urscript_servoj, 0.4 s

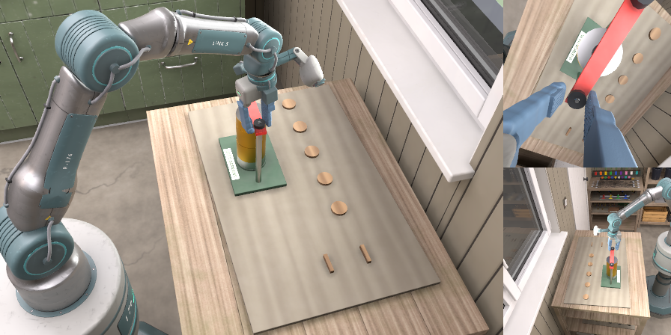R joints -37 28 90 -1 58 101, 510 359 254, 7 3 -100, 89 44 8, 36. Torso joints 200. Base. Camera 439 -571 1182, 3 64 -77, 100 -4 0
servoj([-0.6489, 0.4948, 1.5642, -0.0175, 1.0050, 1.7662])
rq_move(153)
set_torso([0.200])
set_base([0.000, 0.000, 0.0000])

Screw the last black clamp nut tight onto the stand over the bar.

servoj([-0.6473, 0.4952, 1.5616, 0.0482, 1.0212, 0.8693])
set_base([0.000, 0.000, -0.0002])
